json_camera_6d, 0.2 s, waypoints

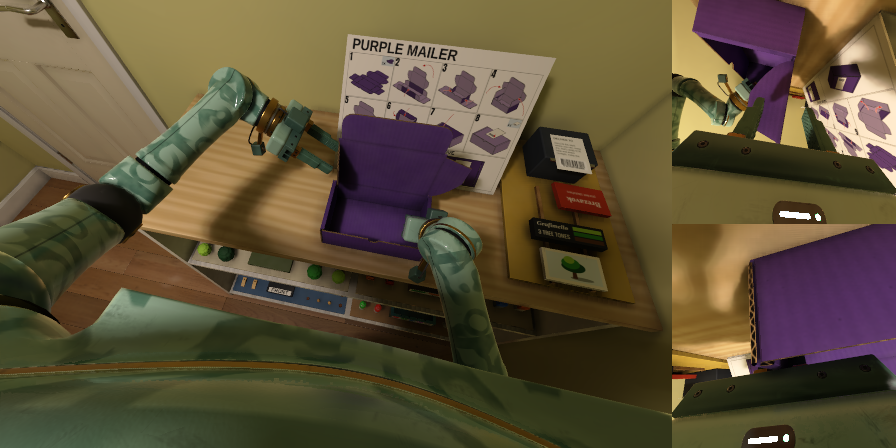R 204 -1 621, 13 -18 98, -98 -18 10, 9. L -12 -142 560, 83 45 34, 27 -85 46, 54. Base. Camera 571, 0 -48 -88
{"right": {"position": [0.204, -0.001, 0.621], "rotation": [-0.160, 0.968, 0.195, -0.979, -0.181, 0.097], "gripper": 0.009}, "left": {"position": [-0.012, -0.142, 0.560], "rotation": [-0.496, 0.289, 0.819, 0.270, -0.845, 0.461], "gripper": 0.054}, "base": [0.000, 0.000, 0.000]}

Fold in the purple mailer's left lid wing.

{"right": {"position": [0.204, -0.001, 0.622], "rotation": [-0.159, 0.966, 0.203, -0.979, -0.181, 0.096], "gripper": 0.000}, "left": {"position": [-0.023, -0.159, 0.535], "rotation": [-0.593, 0.244, 0.767, 0.262, -0.843, 0.471], "gripper": 0.044}, "base": [0.000, 0.000, 0.000]}
